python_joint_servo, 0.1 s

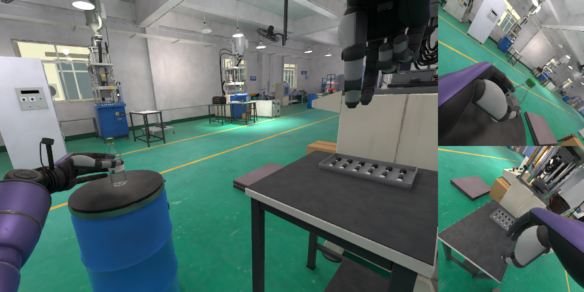R joints 127 -1 -95 89 90 -107 123, 675 79 1132, 0 0 -100, 78 -63 0, 60, tips 26 39 218, 42 125 220, 11 125 220, -17 71 115, -37 68 104. L joints 37 41 20 54 84 -41 18, 966 912 891, 77 -60 -22, -61 -79 -1, 56, tips 27 -40 218, 36 -122 219, 8 -122 219, -22 -121 212, -48 -120 191. Torso joints 360. Camera 175 373 1158, 96 8 -27, 6 -100 -6
right.servo_j([2.217, -0.021, -1.654, 1.556, 1.578, -1.872, 2.147])
right.gripper.move(0.060)
right.move_thumb(0.026, 0.039, 0.218)
right.move_index(0.042, 0.125, 0.220)
right.move_middle(0.011, 0.125, 0.220)
right.move_ring(-0.017, 0.071, 0.115)
right.move_little(-0.037, 0.068, 0.104)
left.servo_j([0.639, 0.709, 0.351, 0.950, 1.471, -0.722, 0.317])
left.gripper.move(0.056)
left.move_thumb(0.027, -0.040, 0.218)
left.move_index(0.036, -0.122, 0.219)
left.move_middle(0.008, -0.122, 0.219)
left.move_ring(-0.022, -0.121, 0.212)
left.move_little(-0.048, -0.120, 0.191)
torso.move(0.360)

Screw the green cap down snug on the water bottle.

left.servo_j([0.639, 0.702, 0.356, 0.940, 1.478, -0.720, 0.299])
left.gripper.move(0.041)
left.move_thumb(0.028, -0.062, 0.213)
left.move_index(0.037, -0.109, 0.216)
left.move_middle(0.007, -0.116, 0.218)
left.move_ring(-0.022, -0.119, 0.212)
